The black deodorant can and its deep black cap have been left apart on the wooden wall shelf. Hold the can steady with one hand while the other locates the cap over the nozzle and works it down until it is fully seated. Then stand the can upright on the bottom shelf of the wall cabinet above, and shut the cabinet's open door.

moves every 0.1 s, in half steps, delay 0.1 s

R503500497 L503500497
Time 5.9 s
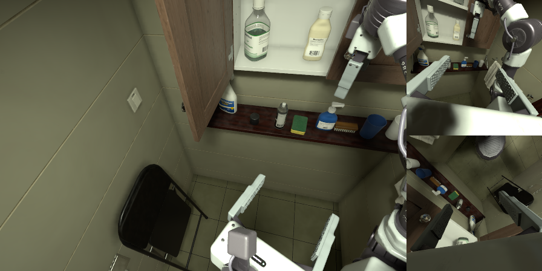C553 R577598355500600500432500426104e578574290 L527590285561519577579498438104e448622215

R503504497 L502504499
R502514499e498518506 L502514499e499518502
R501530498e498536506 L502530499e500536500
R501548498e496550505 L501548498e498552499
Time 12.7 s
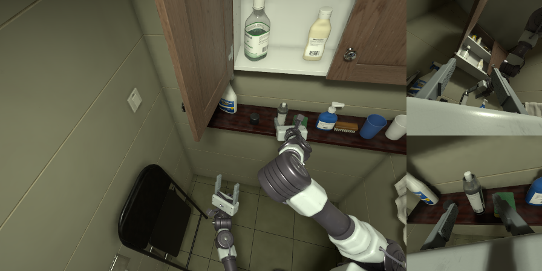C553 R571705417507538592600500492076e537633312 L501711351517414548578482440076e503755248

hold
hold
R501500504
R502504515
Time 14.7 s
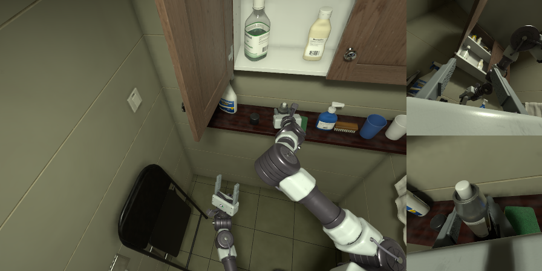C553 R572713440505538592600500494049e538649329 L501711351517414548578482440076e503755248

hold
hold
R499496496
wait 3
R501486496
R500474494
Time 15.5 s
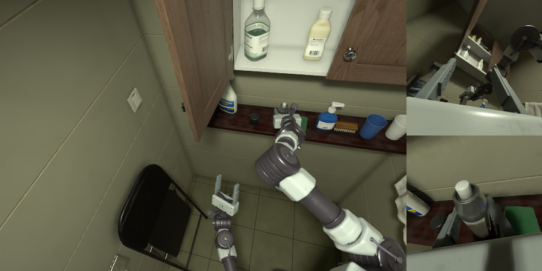C553 R572713440505538592600500494049e538649329 L501711351517414548578482440076e503755248

R496458484500496500500
R489454467499492504500
R479460439496486507500
R468474415491478510500e521434460
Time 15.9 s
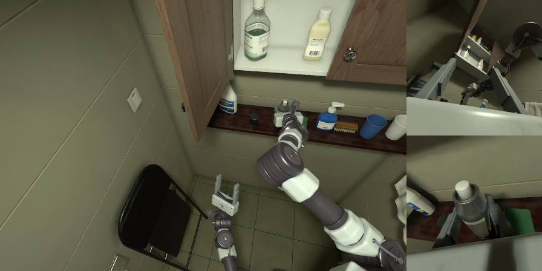C553 R571707436502539592600501497049e539644326 L501711351517414548578482440076e503755248

R453482396488472513500e532424457
R438482389487468515500e545420457
R422478392487466515500e545424455
R410474399485464514500
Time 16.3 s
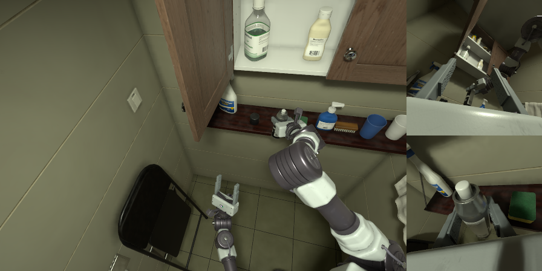C553 R561703417482545588598510515049e544629318 L501711351517414547578482440076e503756248

R398470410485462516500
R390468414485464516500
R389468420485464516500e524466461
R387466419485464514500e522470463
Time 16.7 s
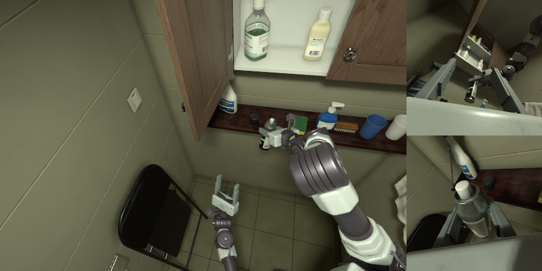C553 R542698400458550576591522535049e551618308 L501711351517414548578482440076e503755248

R389464418485464514500e520474469
R392462417487464515500e499488470
R392462417485464516500e485500474
R393464419485466516500e486502479
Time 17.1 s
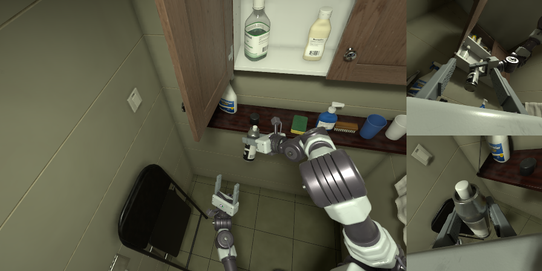C553 R521691385438551559578534552049e554612301 L501710351517414548578482440076e503755248

R403468426487470515500e496500486
R419472436490474512500e500498492
R446480452493480508500
R466484469494486506500
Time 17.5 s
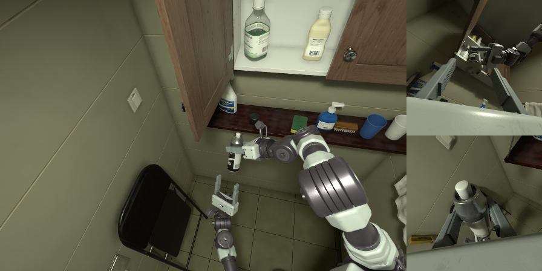C553 R504686373424550542564545563049e553612296 L501711351517414548578482440076e503756248

R484492483
R492494491
hold
hold
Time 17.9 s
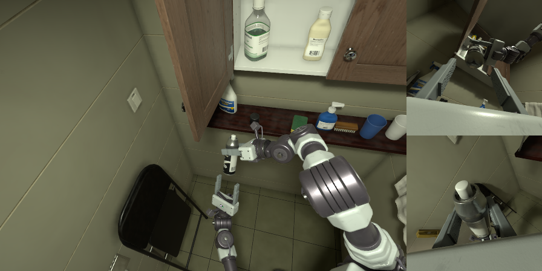C553 R500685370421549538560547564049e553612296 L501711351517414548578482440076e503755248

hold
hold
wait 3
Le491496501
hold
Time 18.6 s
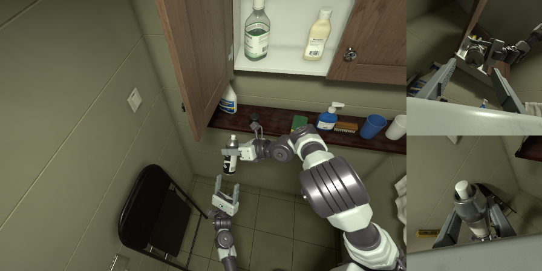C553 R500685370421549538560547564049e553612296 L501711351517414548578482440076e503755248

Le488492505
hold
L502492499500500500496e493488510
L503484503e496488513
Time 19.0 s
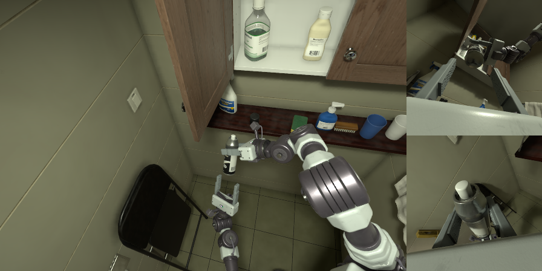C553 R500685370421549538560547564049e553612296 L501711351517414548578482440076e501755248

L507466511
L512446522
L515426534
L517416539
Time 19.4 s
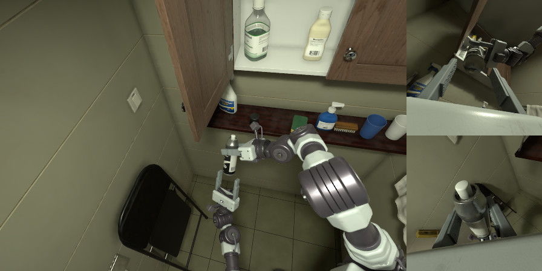C553 R500685370421549538560547564049e553612296 L503703355517414548578482440072e500752251

L517414541
L516422536
L513438527
L509456517
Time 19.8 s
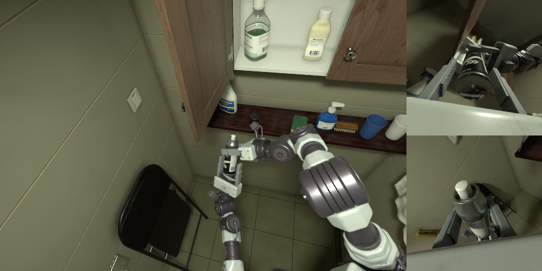C553 R500685370421549538560547564049e553612296 L506688363517414548578482440072e500745259

L506474508500500500460
L501486502500500500460
L501492498500500500460
L501496496500500500460
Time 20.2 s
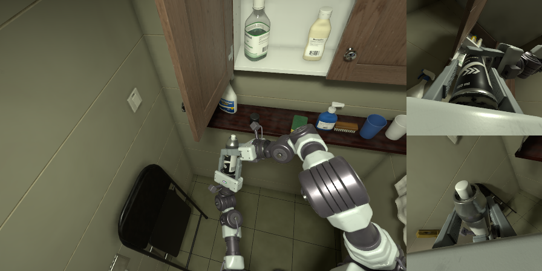C553 R500685370421549538560547564049e553612296 L507684365517414548578482440060e501741262

L502498494500500500460
L502498494500500500490
L502498494500500500490
L502498494500500500490
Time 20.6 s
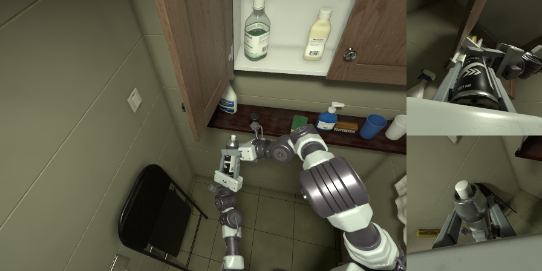C553 R501685370421549537560547564049e553612296 L507683366517414548578482440050e501741262

hold
hold
R499498496502500501517
hold
hold
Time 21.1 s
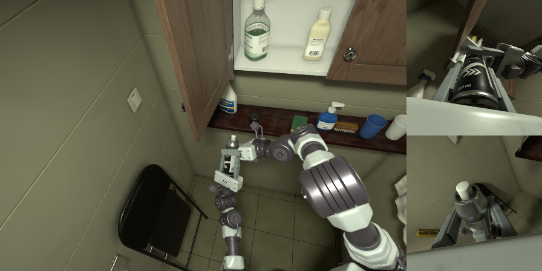C553 R500685370421549538560547565054e553612296 L507684366517414548578482440049e501741262

R501498496
hold
hold
R504496495500500500512
R511492491
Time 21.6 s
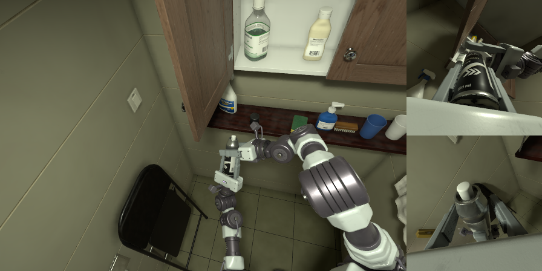C553 R500685370421549538560547565066e553612296 L507684365517414548578482440049e501742262

R526484483
R544472474
R557464469e523482480
R565462472500502500500e522484477
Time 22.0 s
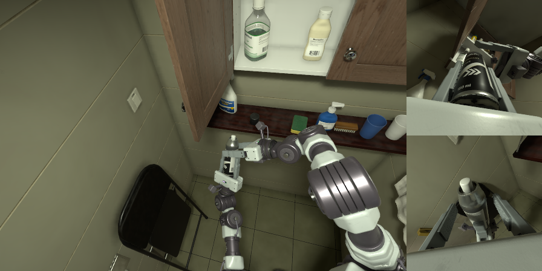C553 R506682367421549538560547564078e556609294 L507684366517414548578482440049e501742262

R562474488503504497500
R555490517506508494500
R552510547509514490500
R556524576512520489500
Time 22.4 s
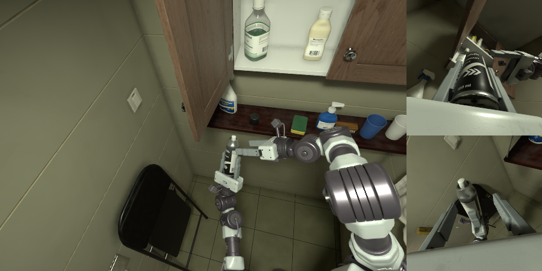C553 R518678367424550542564544563078e561606290 L507683365517414548578482440049e501742262

R560534590517522486500
R562540597517524484500e480526559
R558548597517524484500e472534563
R554552596519526487500e466544565
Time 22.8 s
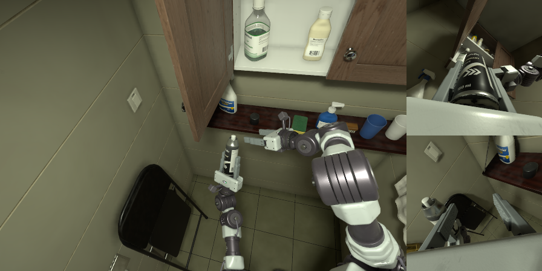C553 R529685385436551557576532557078e559609299 L507684366517414548578482440049e501741262

R548558596519524487500
R542564595517524486500
R536568593517524486500
R531572589517524486500
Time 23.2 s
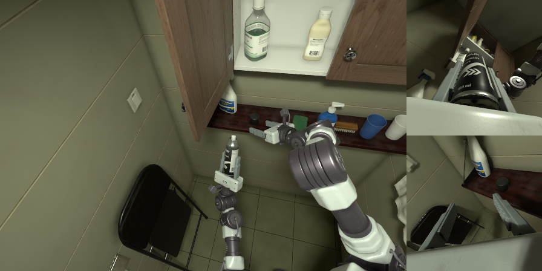C553 R538697405451549572586518547078e552619312 L507684365517414548578482440049e501742262

R526574585517522486500e439594550
R519576581514520488500
R517574574514520490500
R512564564513516491500
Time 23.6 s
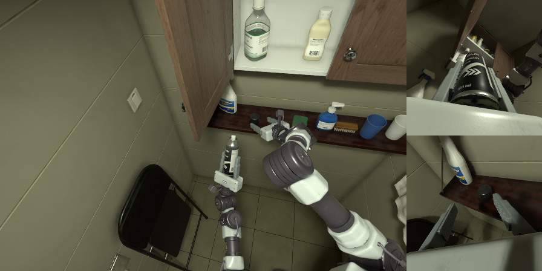C553 R543712422465546582593507536078e542635322 L507684365517414548578482440049e500742262

R508550549511514493500
R506530529507510496500
R504516514505506497500
R501506502
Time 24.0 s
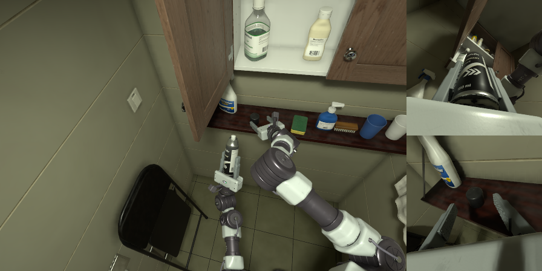C553 R545721432474542587596501528078e535649326 L507684366517414548578482440049e501742262

R500500500
hold
hold
hold
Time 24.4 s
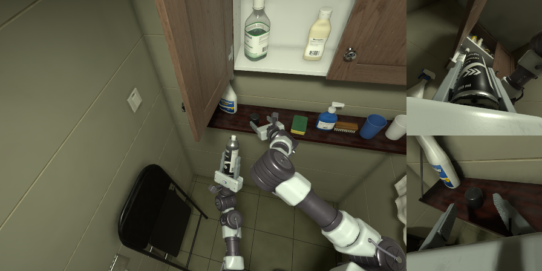C553 R545722433475541587596500528078e534651327 L507684365517414548578482440049e500742262

R498502501500500500496
R496508507
R494520521
R489528534
R485532548e501556530
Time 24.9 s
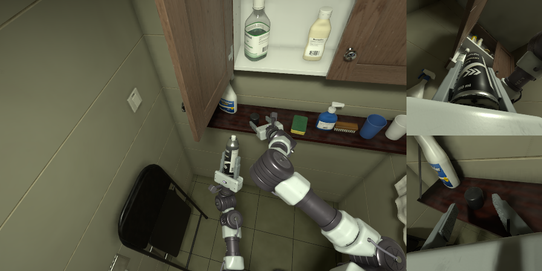C553 R544724435475542587596500528074e534654328 L507684365517414548578482440049e501742262

R484532552e501562530
R485528548
R488520540
R492512527
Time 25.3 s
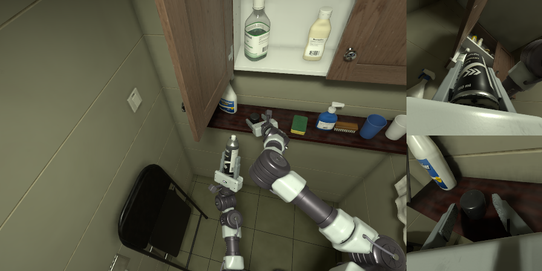C553 R541731445475542587596500528074e535663334 L507684366517414548578482440049e500742262

R495506515500500500471
R498500506
R498498501
hold
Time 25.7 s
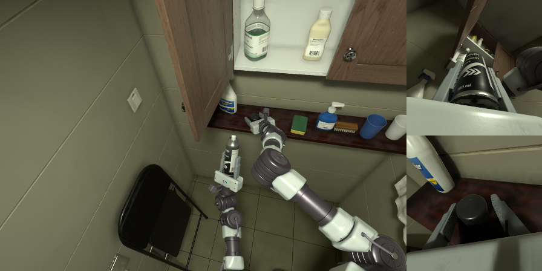C553 R539733450475542587596500528066e537667337 L507684365517414548578482440049e500742262

hold
hold
R501488496
R502474494
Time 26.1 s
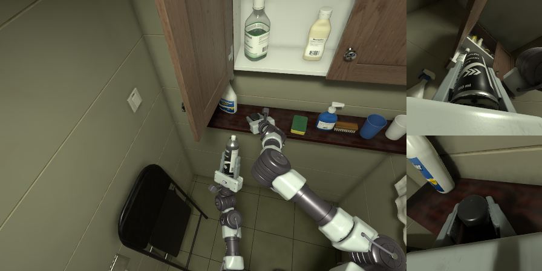C553 R539733450475542587596500528049e537667337 L507684365517414548578482440049e500742262

R499450491
R493432481499496502500
R481418461494490505500
R472414441489486507500
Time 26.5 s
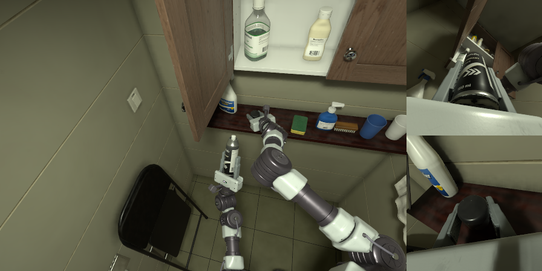C553 R539726449474542587596501528049e536662335 L507684366517414548578482440049e500742262

R464410426486482510500e511416464
R460412419484480510500e517416464
R458414418484480512500e522420463
R456416418484480512500e524426461
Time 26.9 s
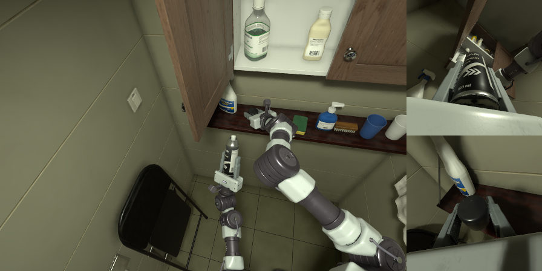C553 R533709437463546580592509538049e538646327 L507684365517414548578482440049e500742262

R457416416484478512500
R457414414484478510500
R457412414484478512500
R459414414484480512500
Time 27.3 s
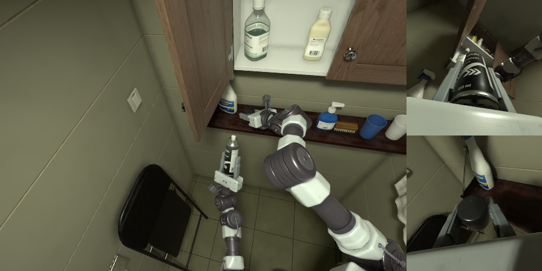C553 R524693421449551570585519548049e542631318 L507684366517414548578482440049e501742262

R459414414484478512500
R459416414484478510500
R457418414484478510500e535454462
R458424412484480512500
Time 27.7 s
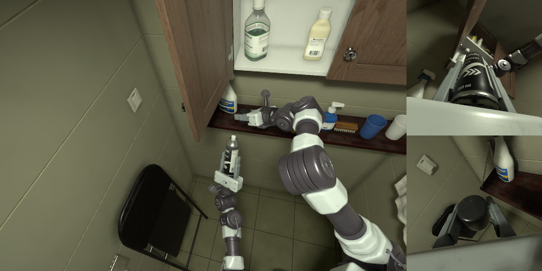C553 R517677406437553557576531557049e548621309 L507684365517414548578482440049e501742262

R459436408484478512500
R462452411486480512500e529470473
R465476422489482509500e529474480
R474494435491486508500e519484485
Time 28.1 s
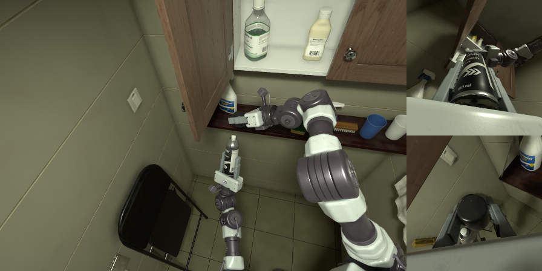C553 R509665389426553542566542562049e554613301 L507684365517414548578482440049e501742262

R482512455e502498492
R490520470498496501500
R493520481
R498516487
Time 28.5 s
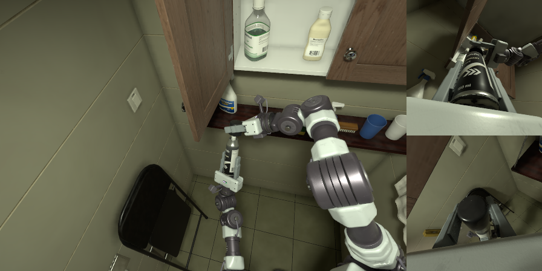C553 R505666380422552535560547565049e556611298 L507684365517414548578482440049e501742262

R499508489
R500504492
hold
hold
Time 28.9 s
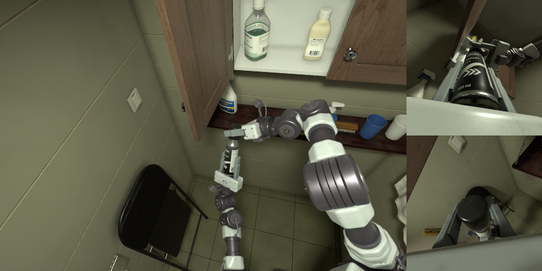C553 R504669378422552535560547565049e555611297 L507684365517414548578482440049e501742262

hold
R498506493
R495514490
R491522487
R492522485
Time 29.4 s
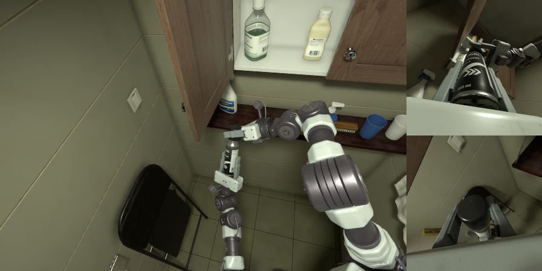C553 R504670378422552535560547565049e554612297 L507684365517414548578482440049e501742262

R494520486
R496516486500500500511
R499508489
hold
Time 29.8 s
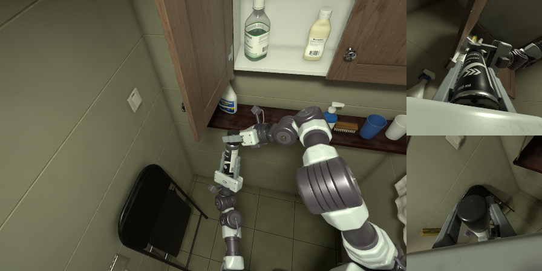C553 R502674376422552535560547565051e551613297 L507684365517414548578482440049e501742262

R501498496
R501496496
R504490499
R508480502
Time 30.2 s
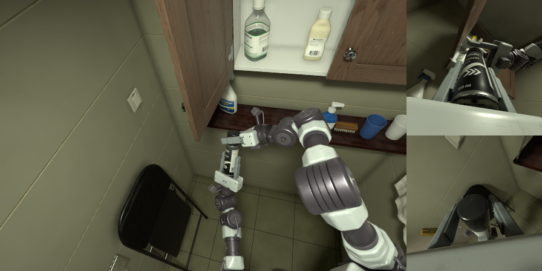C553 R502675376422552535560547565060e551613297 L507684365517414548578482440049e501742262

R514464510
R517454514
R515458511
R511470505500500500460
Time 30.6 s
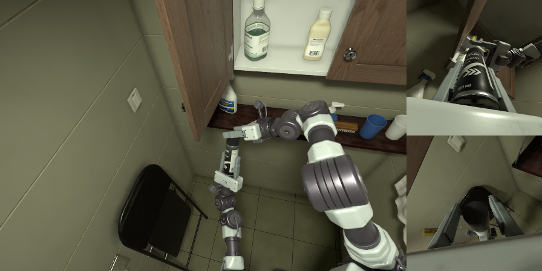C553 R505668378422552535560547564060e554611297 L507684365517414548578482440049e501742262

R504482501500500500460
R501490498500500500460
hold
R501498496
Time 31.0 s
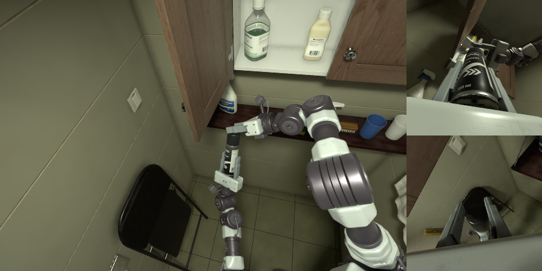C553 R506665379422552534560547564037e556611298 L507684365517414548578482440049e501742262

hold
hold
hold
hold
hold
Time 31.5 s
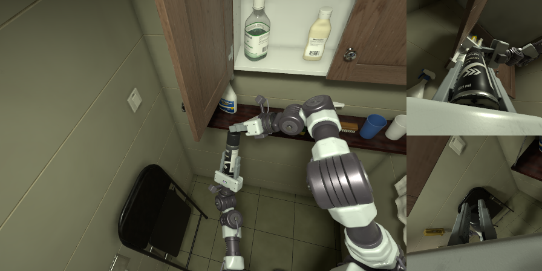C553 R506665380422552534560547564018e556610298 L507684365517414548578482440049e501742262

R500498494
hold
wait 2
R498506493
R497512489
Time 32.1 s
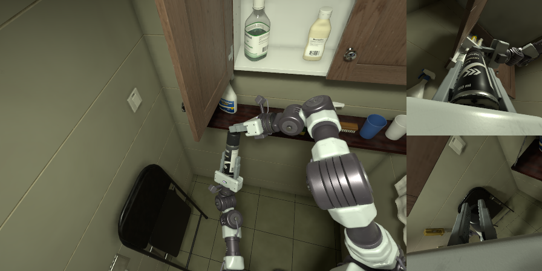C553 R506665379422552534560547564018e556610298 L507684365517414548578482440049e501742262

R494520486
R493524481500500500500
R492530479
R491536474
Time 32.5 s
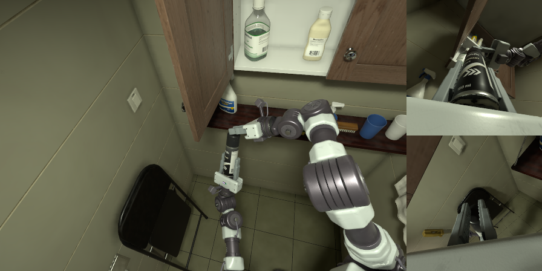C553 R505668378422551536560547565018e555611297 L506685365517414548578482440049e501742261

R489540474
R488544471
R487546469
R487546469e486510506
